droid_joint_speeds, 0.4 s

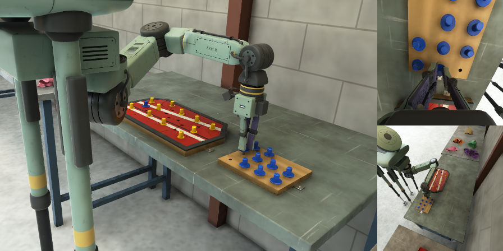R joints -37 106 81 122 -109 -89 -6, 577 -180 52, 0 0 -100, -99 -16 0, 11. Torso joints 619. Base. Camera -132 -711 446, 63 68 -37, 75 -66 6

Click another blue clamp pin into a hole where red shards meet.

[-0.40, 0.05, -0.28, 0.01, -0.19, -0.19, 0.31, 1.00, -0.003, 0.000, 0.000, 0.000]
